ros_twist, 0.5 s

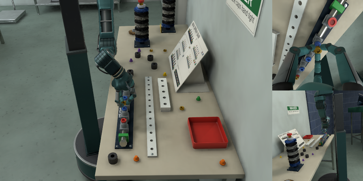R 56 -463 129, 0 0 -100, -96 27 0, 18, tips 0 -16 152, 15 9 152, -16 9 152. Base. Camera -111 -1436 895, 19 79 -58, 97 -25 -3

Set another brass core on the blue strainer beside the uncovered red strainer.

twist: {linear: {x: 0.000, y: -0.001, z: -0.024}, angular: {x: 0.00, y: 0.00, z: 0.00}}
gripper: {position: 0.004}
thumb: {thumb_x: 0.000, thumb_y: 0.000, thumb_z: 0.000}
index: {index_x: 0.000, index_y: 0.000, index_z: 0.000}
middle: {middle_x: 0.000, middle_y: 0.000, middle_z: 0.000}
cmd_vel: {linear: {x: 0.000, y: 0.000}, angular: {z: 0.000}}
